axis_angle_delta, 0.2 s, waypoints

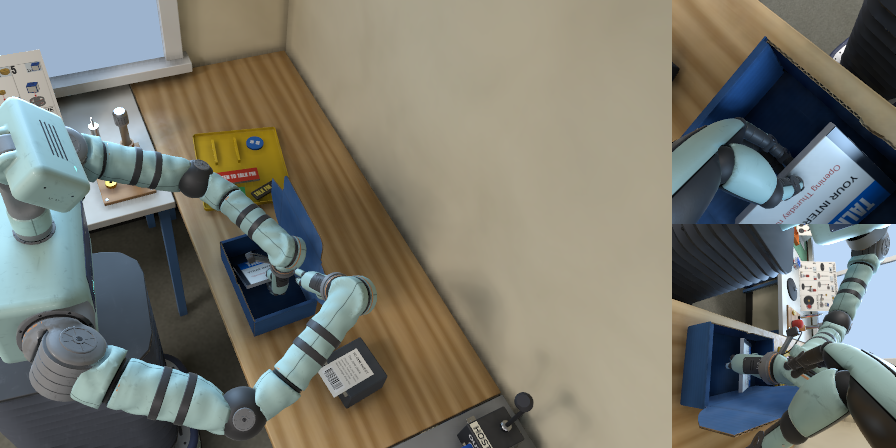R 543 -119 274, 34 33 -88, -70 72 0, 81, tips 13 -10 103, 18 89 104, 3 90 105. L 478 48 71, -11 69 -71, -9 71 70, 7, tips 13 -31 104, 18 -51 105, 3 -51 105. Base. Camera 258 -706 1376, 27 54 -80, 95 -30 12

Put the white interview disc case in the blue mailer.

right position: 0.0 0.0 0.0; rotation: -0.99 -0.07 0.08 0.1; thumb: 0.0 0.0 0.0; index: 0.0 0.0 0.0; middle: 0.0 0.0 0.0
left position: 0.1 -0.8 -1.4; rotation: -1.00 -0.06 -0.02 2.9; gripper: 0.8; thumb: 0.0 0.1 0.0; index: 0.0 0.0 -0.1; middle: -0.1 0.0 -0.1
base: 0.0 0.0 0.0
